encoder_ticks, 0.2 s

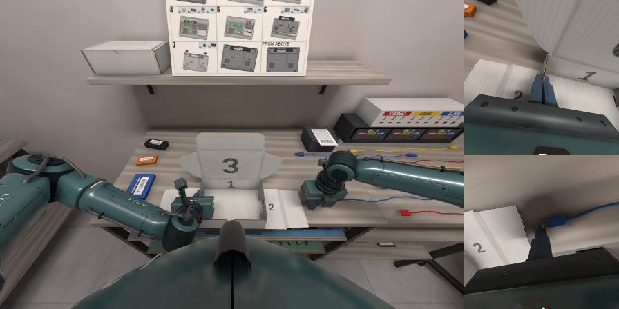R joints 69 65 -94 118 71 -75 56, 363 -273 812, 0 0 -100, 0 -100 0, 0. L joints 70 34 -118 131 0 -94 114, 392 108 842, 80 0 -59, 1 -100 2, 2. Torso joints 384. Base. Head 0 45. Camera 110 0 1314, 71 0 -71, 0 -100 0
2836,2788,982,3396,2857,1194,2689,0,2841,2431,705,3544,2044,974,3347,2,384,0,0,2048,2049,2560

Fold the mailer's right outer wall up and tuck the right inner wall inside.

2835,2784,982,3393,2855,1196,2690,0,2836,2430,699,3534,2038,981,3350,0,383,0,0,2048,2050,2559
